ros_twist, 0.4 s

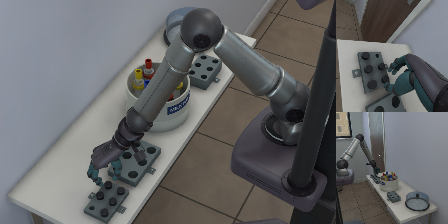R 446 347 54, 0 0 -100, 59 81 0, 29, tips 15 24 125, 23 69 125, 6 69 125, -10 40 66, -22 39 60. Base. Camera -320 1060 1365, 43 -56 -71, -80 -60 0

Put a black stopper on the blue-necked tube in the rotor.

twist: {linear: {x: 0.002, y: 0.000, z: -0.040}, angular: {x: 0.00, y: 0.00, z: 0.00}}
gripper: {position: 0.020}
thumb: {thumb_x: 0.001, thumb_y: 0.014, thumb_z: 0.000}
index: {index_x: 0.000, index_y: -0.010, index_z: 0.000}
middle: {middle_x: 0.000, middle_y: -0.013, middle_z: 0.000}
ring: {ring_x: 0.000, ring_y: 0.000, ring_z: 0.000}
little: {little_x: 0.000, little_y: 0.000, little_z: 0.000}
cmd_vel: {linear: {x: 0.000, y: 0.000}, angular: {z: 0.000}}
